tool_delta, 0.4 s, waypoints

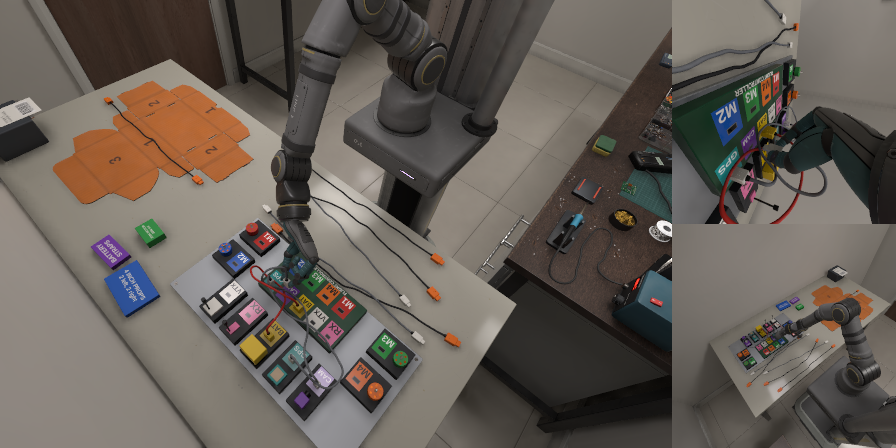R -60 627 306, -46 68 -57, 76 -3 -65, 2, tips 16 29 104, 13 49 105, 5 38 53. Base. Camera 696, 4 82 58, 100 -5 0

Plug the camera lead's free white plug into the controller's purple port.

R504503521498501499498t499506498i501494498m500500500 B500500500
